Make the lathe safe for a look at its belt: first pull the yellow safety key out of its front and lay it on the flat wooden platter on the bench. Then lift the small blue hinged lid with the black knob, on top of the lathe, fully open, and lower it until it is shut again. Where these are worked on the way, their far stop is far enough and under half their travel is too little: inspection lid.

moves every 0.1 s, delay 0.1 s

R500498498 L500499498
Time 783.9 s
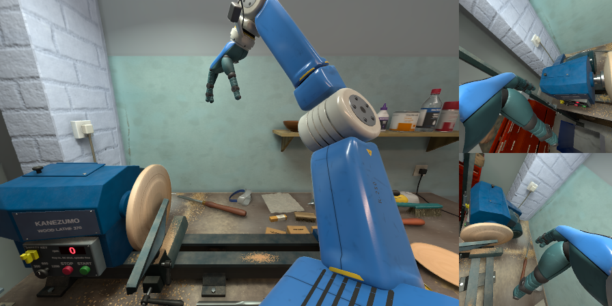C515 R496488370500600500427500568096t515488623i521606624m504606625e550505321 L402489303500600500573500432096t515512623i521394624m504394625e421490219 E452514

E509503
E531511
E563522
E596533
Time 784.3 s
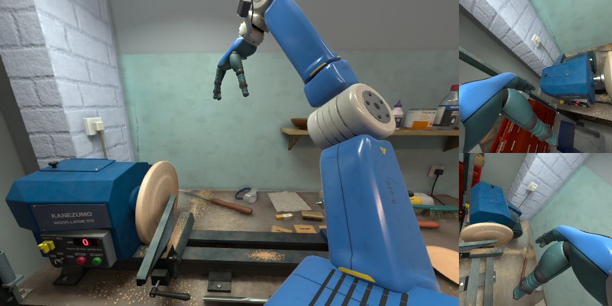C516 R506488370500600500431500573096t515488623i521606624m504606625e556504317 L408488309500600500568500427096t515512623i521394624m504394625e421490224 E456516

E623542
E640549
E646551
E639548
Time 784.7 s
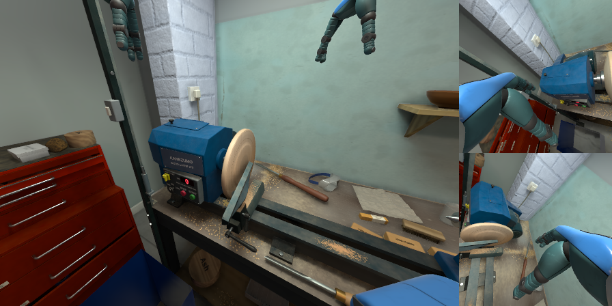C526 R576484349500600500477500597096t515488623i521606624m504606625e593500278 L461484345500600500523500403096t515512623i521394624m504394625e430486265 E486526

E619541
E589531
E554519
hold
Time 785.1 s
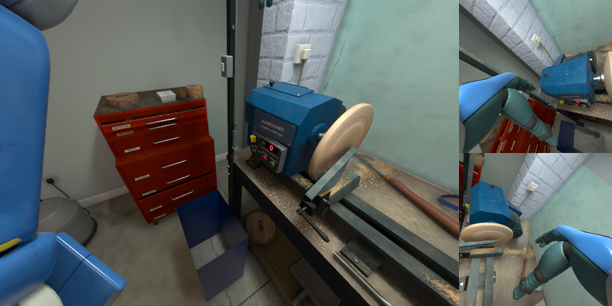C537 R626480296500600500528500596096t515488623i521606624m504606625e606496226 L524480350500600500472500404096t515512623i521394624m504394625e458482295 E516536

hold
hold
hold
hold
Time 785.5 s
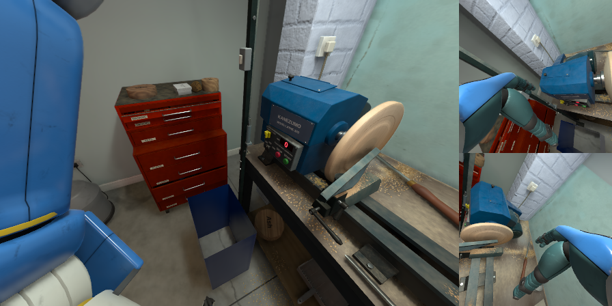C537 R629479292500600500531500595096t515488623i521606624m504606625e606496223 L528480349500600500469500405096t515512623i521394624m504394625e460481297 E518537

hold
R498505499 L497507500500498496500t500495501i500505501m500506500
R498513499 L495517501501497492500t500489501i500512501m500512500
R498522499 L492531504501494487500t500489501i500514501m500512500
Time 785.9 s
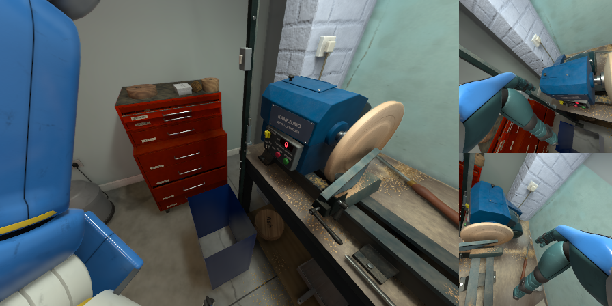C537 R629481292500600500531500595096t515488623i521606624m504606625e606496222 L528482349503600500470501405096t515509624i521398625m504397625e459481298 E518537

R497527499 L491539506501493484500t500487500i500511500m500512500
R497531499 L490545507501492481500t500488500i500511500m500512500e446517512
R498532499 L491545506501492481500t500488500i500511500m500512500e450518508
R499532499 L492546506501492481500t500487500i500511500m500512500e455519507
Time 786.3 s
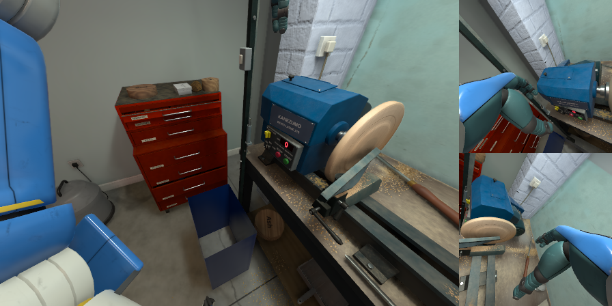C537 R628492292500600500531500595096t515488623i521606624m504606625e614503215 L527497352524597503480508402065t515493624i521414626m504413625e439486303 E518537

R499532498 L493546507501492481500t500496500i500501500m500501500e461520506
R499532499 L493547508501492481500t500487499i500507499m500503499
R499532499 L492547509501492481500t500497500i500503500m500504500
R498532499 L492546509501492481500m500502500
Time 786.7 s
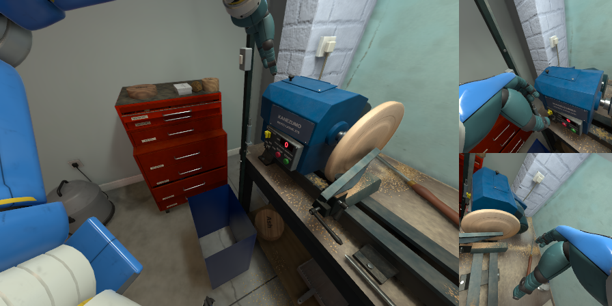C537 R629506292500600500531500595096t515488623i521606624m504606625e620511208 L525516355547588509494513401046t515482624i521422625m504420625e423494305 E518537

R498531499 L493545510500492481500t501488498i500510499m500507499
R499531499 L494545510500491481500t500501500i500501500m500501500e483520506
R499532499 L494546511501491481500i500498500e487521508
R499532499 L495545511501492481500e490524511
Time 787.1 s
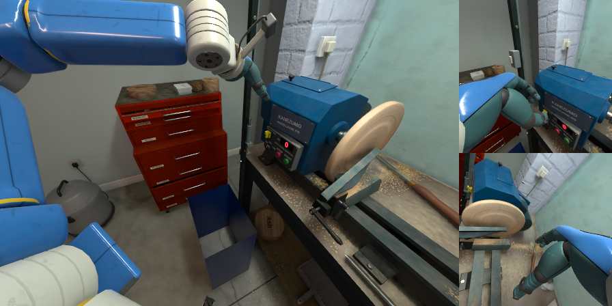C537 R629519292500600500531500595096t515488623i521606624m504606625e624518202 L524534360567573516509514401036t516477624i521428625m504425625e413503307 E518537

R499532499 L495545512501492481500e493529516
R499531500 L496545513501492481500t500502500e497532519
R498532499 L497546514501491481500e499539523
R498532499 L499544515502491481500e502550526
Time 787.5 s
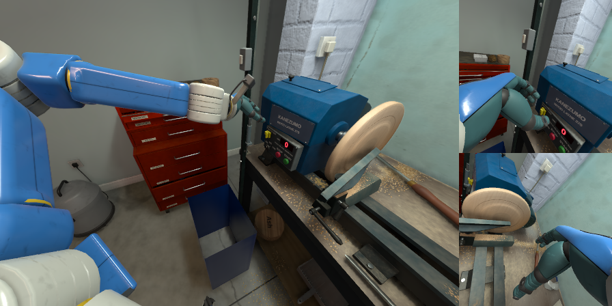C537 R629532292500600500531500595096t515488623i521606624m504606625e626524198 L523552365580554525523511403044t515482624i521424625m504424625e410513313 E518537

R499531499 L501542516502492481500e503560526
R499529499 L502540515502493482500e501573523
R499526499 L502536515501493483500e501583517
R498526499e500504496 L503535518501493485500e505585511
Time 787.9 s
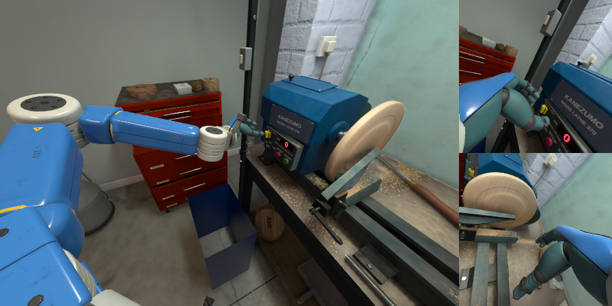C537 R629544292500600500531500595096t515488623i521606624m504606625e627529193 L524567372588533534535505406044t515483624i521424625m504423625e411536322 E518537

R498527499e500508492 L506536523501494487500e512578505
R499525499 L509532523501496491500e516563502
R499518499 L510522518e515545500
R500510499 L508510511500499499500e512526500
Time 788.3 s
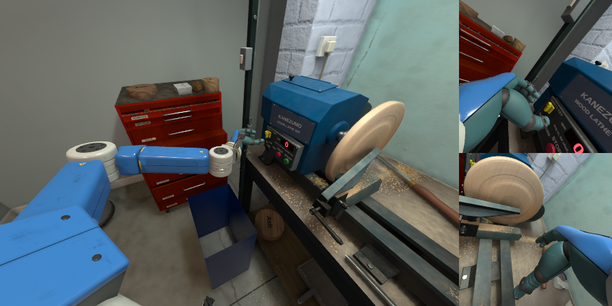C537 R629555292500600500531500595096t515488623i521606624m504606625e627533190 L528580381589519541541500409044t515483624i521424625m504423625e414565325 E518537

R499503498 Le506512500
hold
hold
hold
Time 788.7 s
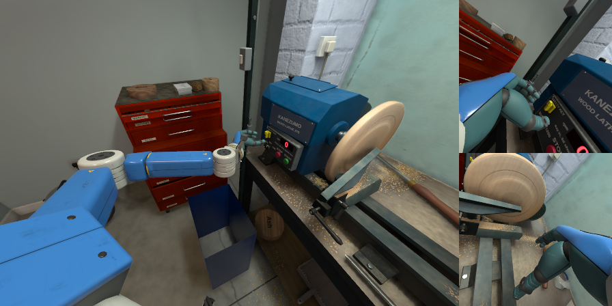C537 R629557292500600500531500595096t515488623i521606624m504606625e627534189 L529582383589519541542500409044t515483624i521424625m504423625e417572325 E518537

L499499500
hold
hold
hold
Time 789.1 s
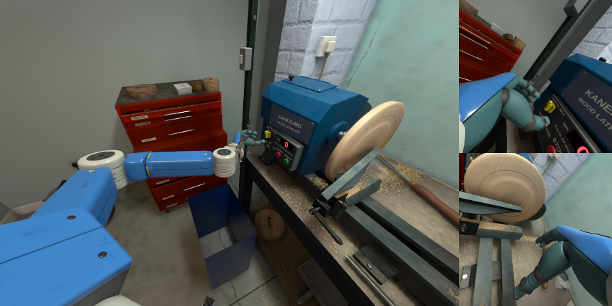C537 R629557292500600500531500595096t515488623i521606624m504606625e627534189 L529582383589519541542500409044t515483624i521424625m504423625e417572325 E518537

R498497499 L498497499
hold
R498497499 L498497499
hold
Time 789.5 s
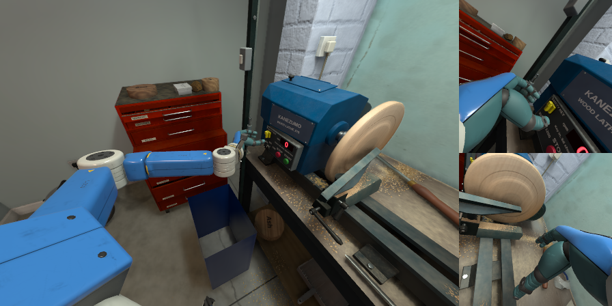C537 R628557292500600500531500595096t515488623i521606624m504606625e627533189 L529582383589519541542500409044t515483624i521424625m504423625e417572325 E518537

hold
hold
L501499504t500495500i500505500m500505500
L505499510e507509501
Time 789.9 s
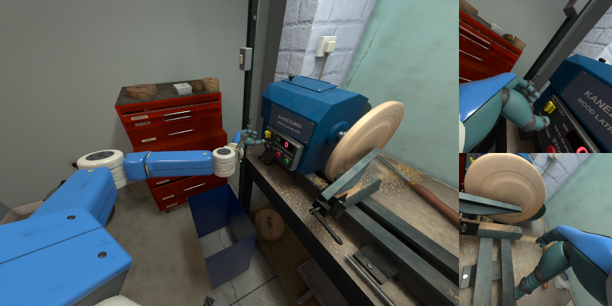C537 R628556292500600500531500595096t515488623i521606624m504606625e627533190 L529582383589519541542500409044t515483624i521424625m504424625e417572325 E518537

L511500517t500495500i500505500m500505500e515516502
L515502519t500496500i500505500m500505500e520518503
L516502517t500496500i500505500m500505500e521519502
L515502513t500496500i500505500m500505500e520521500
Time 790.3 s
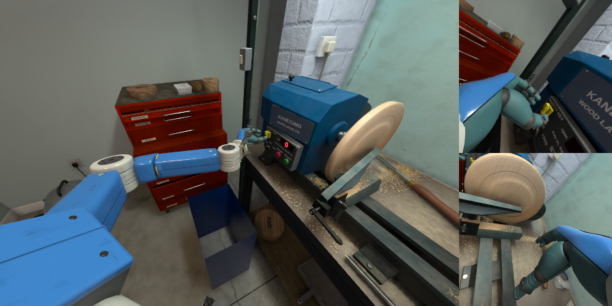C537 R628557292500600500531500595096t515488623i521606624m504606625e627533189 L534582389589519541542500409032t515477624i521431625m504430625e422577326 E518537

L511501508t500496500i500505500m500505500e516517499
L506501504t500496500i500505500m500505500e510512499
L502499501t500496500i500505500m500505500e505506499
R498498499 Lt500496500i500505500m500505500
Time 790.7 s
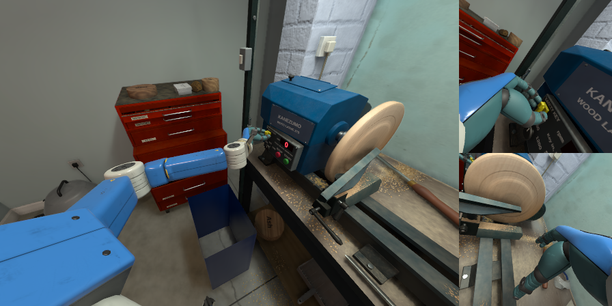C537 R628557292500600500531500595096t515488623i521606624m504606625e627533189 L538583393589519541542500409021t515472624i521437625m504437625e428583326 E518537

Lt500496500i500505500m500505500
Lt500496500i500505500m500505500
Lt500495500i500506500m500505500
Lt500495500i500501500m500500499
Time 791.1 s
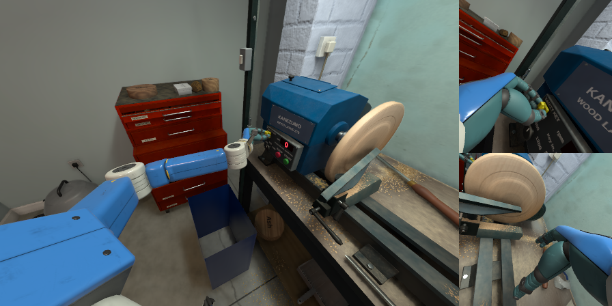C537 R628557292500600500531500595096t515488623i521606624m504606625e627534189 L538583393589519541542500409011t516468624i521442626m504442626e428584326 E518537

Lt499495500i500500499m500499499
Lt500499500i500503499m500502500
Lt500494498i499510498m500505499
Lt501487495i499515495m500508497
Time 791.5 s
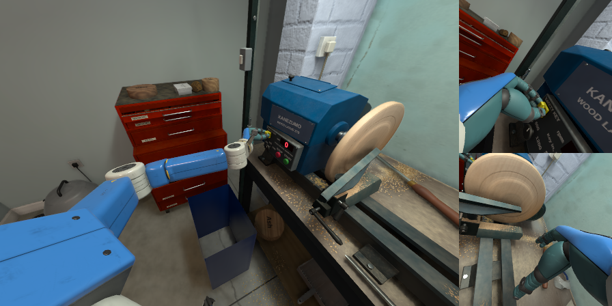C537 R628557292500600500531500595096t515488623i521606624m504606625e627534189 L538583393589519541542500409007t515464625i521442626m504442626e428584326 E518537

Lt502482493i499517493m500509496
Lm500507497
hold
L498498497
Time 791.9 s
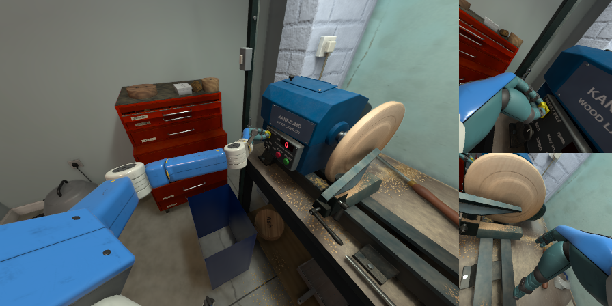C537 R628557292500600500531500595096t515488623i521606624m504606625e627534189 L538584393589519542542500409005t516464624i522443626m504444625e428584325 E518537

L496498496e497505497
L491498494e493510494
L485498491e489515490
L478497490500500501500e484516487
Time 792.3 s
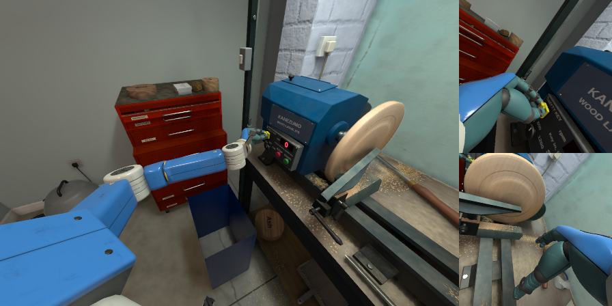C537 R628557292500600500531500595096t515488623i521606624m504606625e627533189 L536583391589519541542500409005t515464624i522444626m504444625e427585324 E518537

L472498488499501502500e479515484
L466497484498501504500e472508483
L462497480498500506500e466496485
L459496477497500507500e461485486
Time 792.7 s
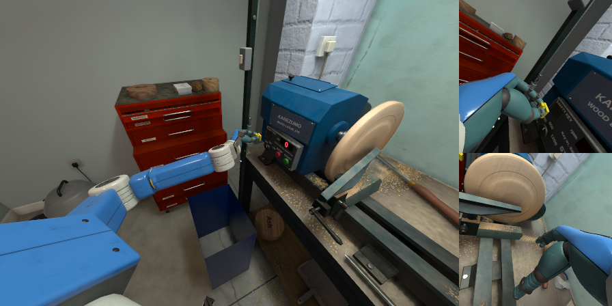C537 R628557292500600500531500595096t515488623i521606624m504606625e627534189 L525583386588524540541500409005t515464624i522444626m504444625e419591319 E518537

L459496476497500507500e459479485
L461495476497500506500e460475484
L463496475497501506500e463474482
L468496478497501506500e469476483
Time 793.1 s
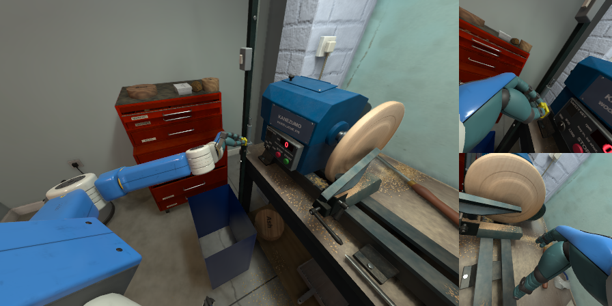C537 R628556292500600500531500595096t515488623i521606624m504606625e627533189 L510582377586533539542500409005t515464624i522444626m504444625e403583313 E518537

L477496484498500504500e478481487
R499498499 L487497491499500502500e489488493
Le496495497
hold
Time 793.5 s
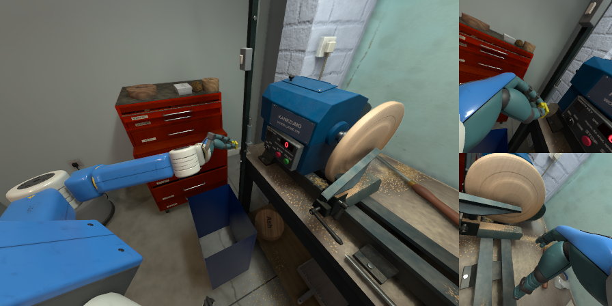C537 R628556292500600500531500595096t515488623i521606624m504606625e628533190 L502582372584538538541500409005t515464624i522444626m504444625e394575307 E518537

hold
hold
L499498499
R499496499 L499496499
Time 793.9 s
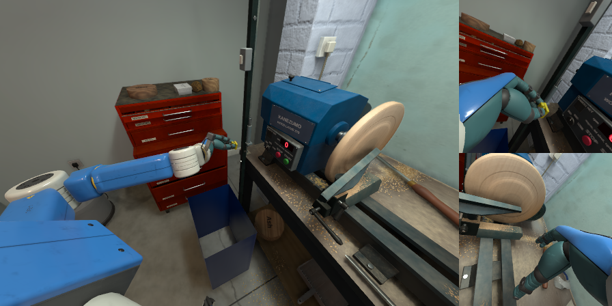C537 R628557292500600500531500595096t515488623i521606624m504606625e627533190 L502582372584538538541500409005t515464624i522444626m504444625e393575307 E518537

R499492499e500495501 L499492499t504482493e500494501
R499488499e500489501 L499488499e501489500
R499483499e500484500 L499483499e501485500
R499479499e500480501 L499479499e501482500
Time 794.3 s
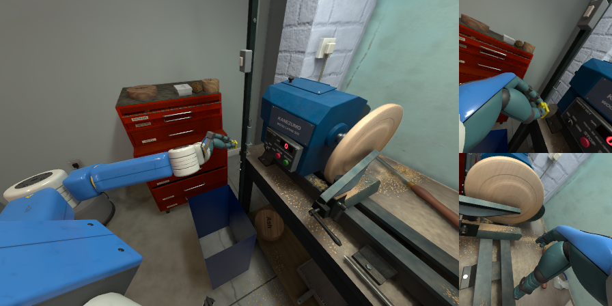C537 R628556292500600500531500595096t515488623i521606624m504606625e627534190 L502581372584538538541500409005t515464624i522444626m504444625e393576307 E518537

R499475499e500478501 L499476499e501479501
R499471499e500476502 L499471499e501475502
R499473499e500477501 L499473499e501476501
R499476499e500478501 L499476499e501478501
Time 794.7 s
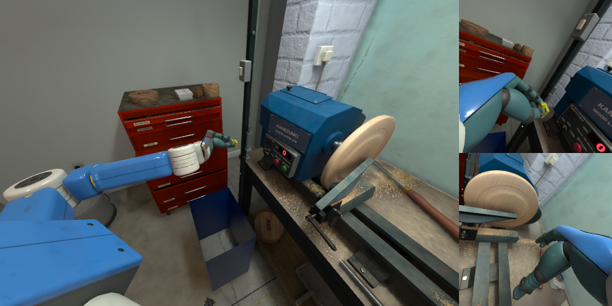C537 R628554292500600500531500595096t515488623i521606624m504606625e627534190 L502580372584538538541500409005t515464624i522444626m504444625e393575307 E518537

R499480499e500480500 L499480499e501481500
R499479499e500480501 L499479499e501481500
R500478499e500479500 L499479499e501480500
R500477499e500478501 L499477499e501479501
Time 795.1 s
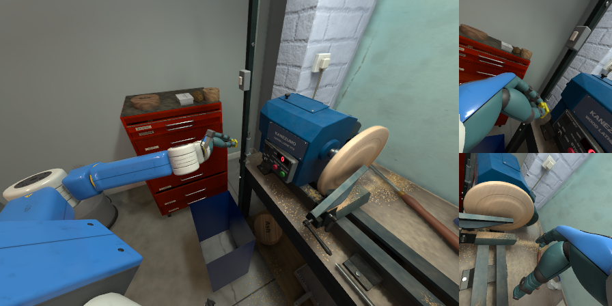C537 R628554292500600500531500595096t515488623i521606624m504606625e628534190 L502580372584538538541500409005t515464624i522444626m504444625e393575307 E518537

R499479499e500479500 L499479499e501480500
R499477499e500478501 L499477499e501479501
R499479499e500479500 L499479499e501480500
R499477499e500479501 L499477499e501479501
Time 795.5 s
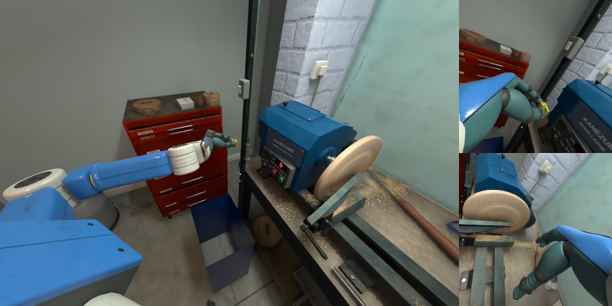C537 R628554292500600500531500595096t515488623i521606624m504606625e627534190 L502580372584538538541500409005t515464624i522444626m504444625e393575307 E518537

R499479499e500480500 L499479499e501480501
R499480499e500481500 L499480499e501482500
R499480499e500480500 L499480499e501482500
R499478499e500479500 L499479499e501480500
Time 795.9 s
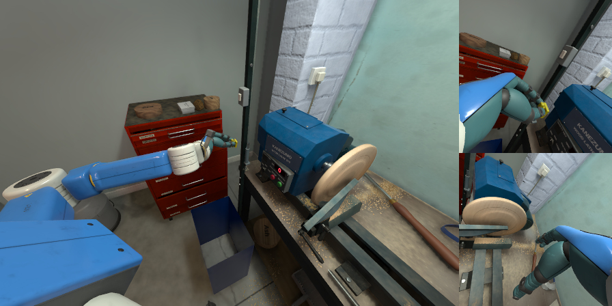C537 R628555292500600500531500595096t515488623i521606624m504606625e627534190 L502580371584538538541500409005t515464624i522444626m504444625e393575307 E518537

R499477499e500478500 L499478499e501479501
R499478499e500479501 L499478499e501479501
R499480499e500480500 L499479499e501481501
R499480499e501481500 L499480499e501482500
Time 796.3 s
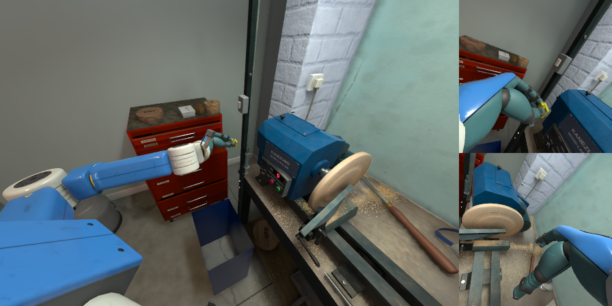C537 R628554292500600500531500595096t515488623i521606624m504606625e627534190 L502580372584538538541500409005t515464624i522444626m504444625e393575307 E518537

R499478499e501479500 L499478499e501480500
R499476499e500477500 L499476499e501477501
R499478498e500478500 L499478499e501479501
R498478498e500479500 L499478499e501479501
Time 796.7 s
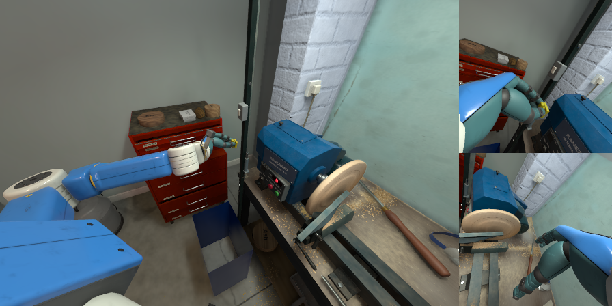C537 R628555292500600500531500595096t515488623i521606624m504606625e627534190 L502580372584538538541500409005t515464624i522444626m504444625e393575307 E518537

R498478499e500479500 L499478499e501480500
R499477499e500478501 L499478499e501479500
R499476499e500477501 L499477499e501478500
R499475499e500476501 L499476499e501477501
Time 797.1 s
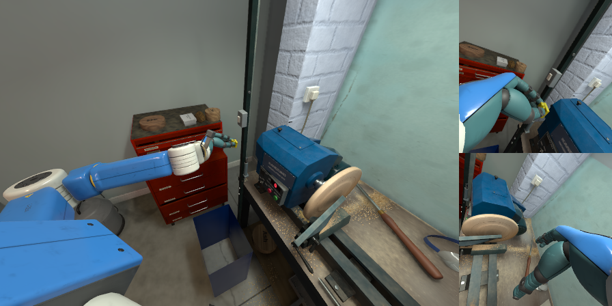C537 R628555292500600500531500595096t515488623i521606624m504606625e627534190 L502580372584538538541500409005t515464624i522444626m504444625e393575307 E518537

R499477499e500478501 L499476499e501479501
R499478499e500479501 L499478499e501480501
R499481499e500480500 L499481499t504482493i498516493m501507496e501482500
R499486499e500481499 L499486499e501484499
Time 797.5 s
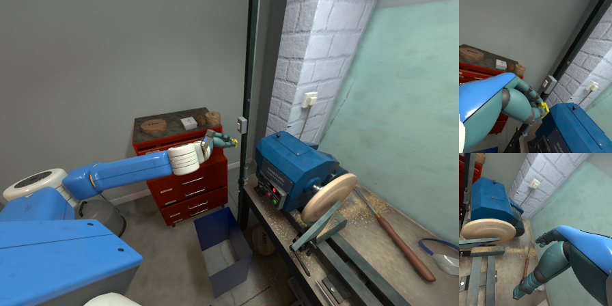C537 R628554292500600500531500595096t515488623i521606624m504606625e628534190 L502580372584538538541500409005t515464624i522444626m504444625e393575307 E518537

R499491499e500487498 L499491499
hold
hold
hold
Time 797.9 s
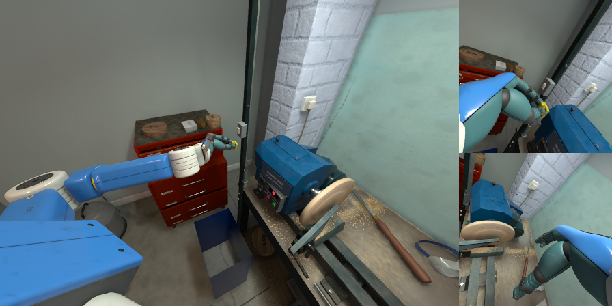C537 R628557292500600500531500595096t515488623i521606624m504606625e627534190 L502582372584538538541500409005t516464624i522444626m504444625e393575307 E518537

L499497499 B499497497
B495490488
B489481475
R505499493 B483471464
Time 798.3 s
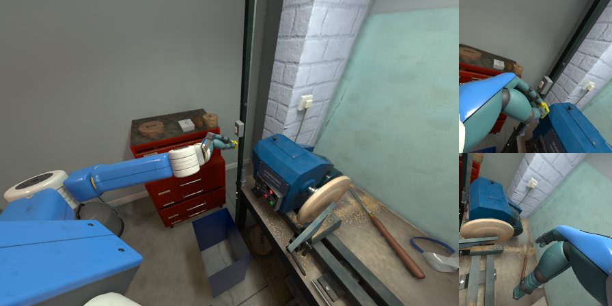C538 R629556292501600499531501595096t515488623i521606624m504606625e629533189 L502582371584538538541499409005t516464624i522444626m504444625e394575305 E518537

B478462453
B474456443
B470451436
B466446430
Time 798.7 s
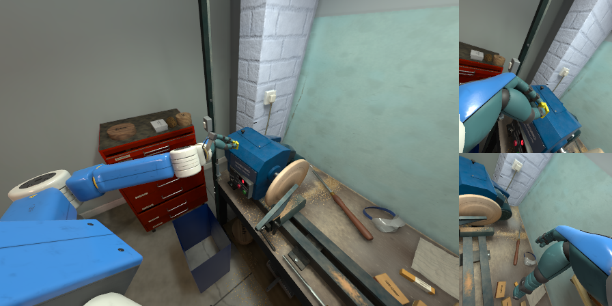C538 R630556291500600500531500595096t515488623i521606624m504606625e628534193 L504582371584538538541500409005t516464624i522444626m504444625e392575306 E518537

B465445428
B465445426
B466446427
B467448431
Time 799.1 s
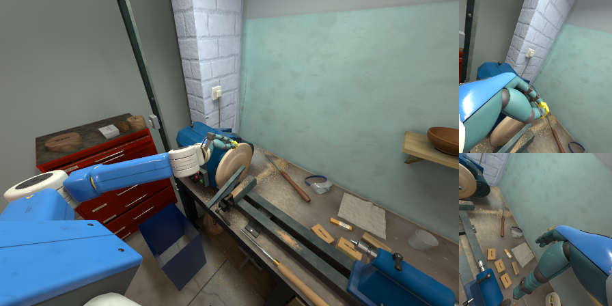C537 R628557291499600500531500595096t515488623i521606624m504606625e624534195 L501582371584539538541500409005t516464624i522444626m504444625e387575306 E518537

L495499499500500500500 B470452436
B474457443
B478463453
L493500503t505482493i498517493m500506498 B483471463
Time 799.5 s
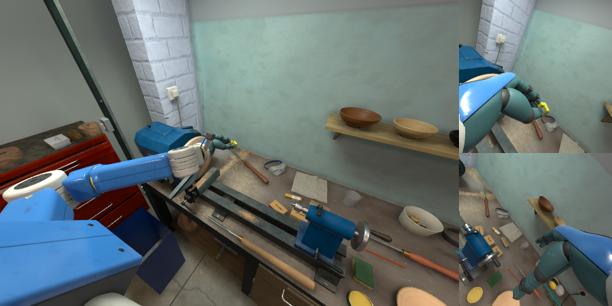C537 R627557292499600500531500595096t515488623i521606624m504606625e624534195 L501582372584539538541500409005t516464624i522444626m504444625e387575308 E518537

B489481474
B495490486
B499494494
B502490489
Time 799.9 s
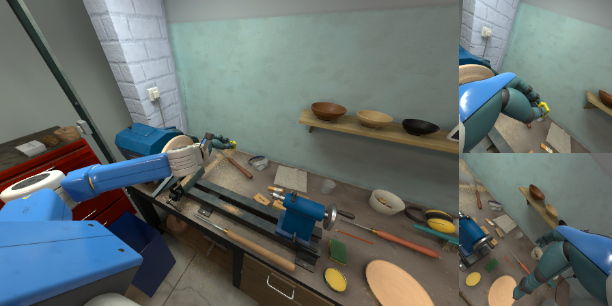C537 R626557293499600500531500595096t515488623i521606624m504606625e624533193 L500581373584539538541501409005t517464624i522444626m504445625e389575309 E518537

B503479478
B504468467
B504457458
B505449449
